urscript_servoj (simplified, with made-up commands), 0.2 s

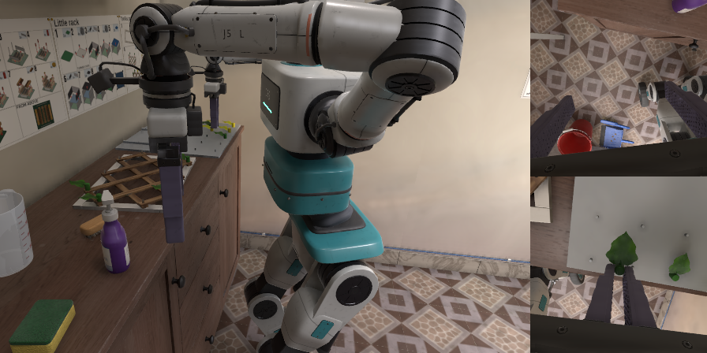R joints 69 117 -70 118 -81 87 19, 236 -535 103, 0 -1 -100, -28 -96 1, 13. L joints -11 124 26 112 125 -88 33, 364 346 238, 0 0 -100, 0 -100 0, 128. Torso joints 339. Base. Camera 339 860 529, -20 -89 -42, -98 20 4
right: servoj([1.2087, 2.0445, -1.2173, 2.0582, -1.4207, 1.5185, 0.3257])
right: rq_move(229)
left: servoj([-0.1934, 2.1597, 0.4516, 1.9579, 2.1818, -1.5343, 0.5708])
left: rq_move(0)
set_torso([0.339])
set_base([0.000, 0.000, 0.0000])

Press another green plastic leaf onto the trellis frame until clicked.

right: servoj([1.1797, 1.8907, -1.1338, 2.0519, -1.4373, 1.5739, 0.3786])
right: rq_move(255)
set_base([0.000, 0.000, 0.0003])
